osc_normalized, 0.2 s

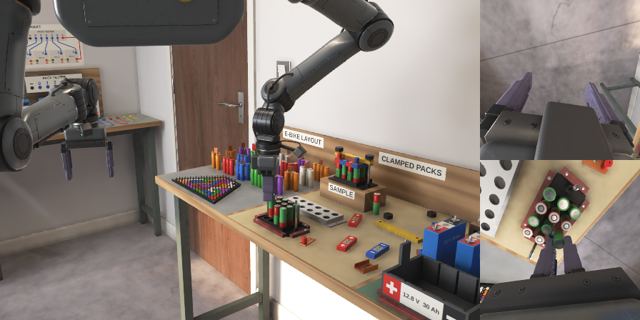R 236 -283 92, 0 0 -100, -93 36 0, 17. L 261 187 184, 0 0 -100, 0 -100 0, 94. Base. Camera -907 2 523, 95 -17 -27, -18 -98 -2

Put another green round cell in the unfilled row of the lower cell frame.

[0.001, -0.005, -0.040, 0.000, 0.000, 0.000, 0.81, 0.000, 0.000, 0.000, 0.000, 0.000, 0.000, -1.00, 0.000, 0.000, 0.000]
